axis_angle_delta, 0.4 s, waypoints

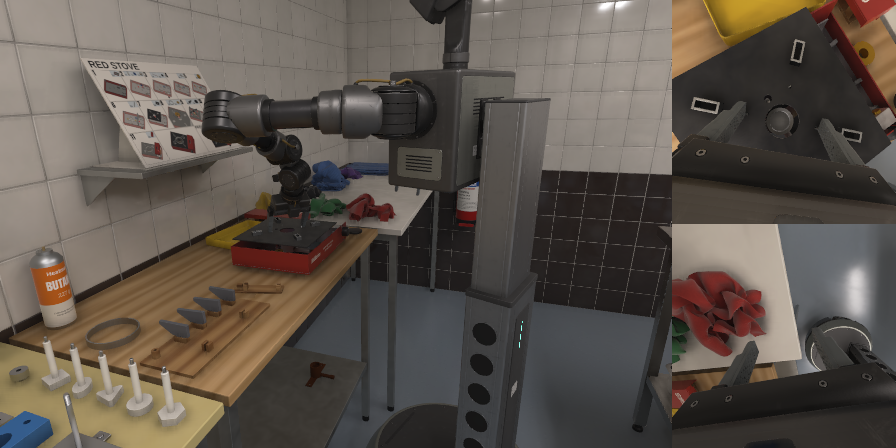R 404 -382 132, 16 -6 -98, -93 -34 -13, 76. L 514 176 109, 45 -21 -87, -42 -91 0, 102. Camera -444 1059 513, 62 -73 -30, -77 -64 -2

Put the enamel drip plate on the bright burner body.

right position: 0.0 0.0 0.0
left position: 0.0 0.1 -0.9; rotation: -0.35 -0.94 0.01 0.1; gripper: 9.2
